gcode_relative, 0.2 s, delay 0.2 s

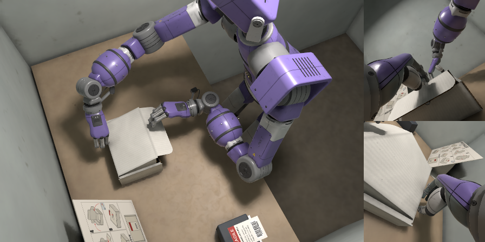R 614 -55 878, 17 -1 -98, 7 100 0, 24, tips 15 27 125, 21 66 125, 4 66 125, -13 67 122. L 415 -23 936, 83 -7 -56, -55 5 -83, 0, tips 12 -50 119, 22 -47 123, 2 -58 125, -12 -56 121. Base. Camera 548 551 2092, -18 -41 -90, -91 41 0

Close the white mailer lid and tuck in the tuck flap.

T1 G91 G1 X0.0 Y0.0 Z0.0 A0.0 B0.0 C0.0 S24.4
T1 M100 (index) 0.3 1.6 0.0
T2 G91 G1 X-11.4 Y0.6 Z-5.0 A0.6 B3.7 C-0.5 S14.2
T2 M100 (index) -1.5 0.1 -0.5
